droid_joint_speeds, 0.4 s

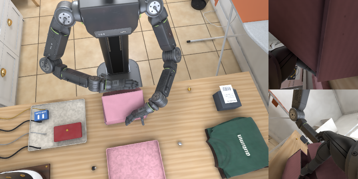R joints 22 37 -53 117 92 -27 -62, 383 49 129, 22 66 -72, 0 74 68, 81, tips 12 -21 97, 18 100 98, 3 101 99, -11 101 95, -23 97 79. L joints 30 26 -38 84 82 -46 -102, 578 50 63, 65 -29 -70, 23 96 -19, 81, tips 13 9 103, 17 -86 105, 3 -90 105, -10 -90 102, -24 -88 86. Torso joints 730. Base. Camera 745 -7 1035, -36 8 -93, 16 99 2

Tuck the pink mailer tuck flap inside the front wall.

[-0.46, -0.22, 0.38, 0.16, -1.31, 0.07, 1.31, 0.00, -0.001, -0.001, -0.003, 0.000, 0.000, 0.000, 0.000, 0.000, 0.000, 0.000, 0.000, 0.000, 0.000, 0.000, 0.000, 0.00, 0.00, 0.00, 0.00, 0.00, 0.00, 0.00, 0.00, 0.000, 0.000, 0.000, 0.000, 0.000, 0.000, 0.000, 0.000, 0.000, 0.000, 0.000, 0.000, 0.000, 0.000, 0.000, 0.000, 0.000, 0.000, 0.000]
